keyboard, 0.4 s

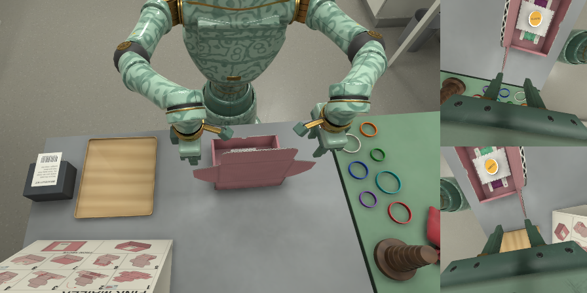R -59 659 312, 1 100 1, 3 1 -100, 46. L 265 657 336, 0 100 2, -11 -2 99, 45. Base. Camera 911, 1 89 45, 100 -2 0

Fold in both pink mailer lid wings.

R> d6 f8 s27 q2 L> a2 f8 s32 e1
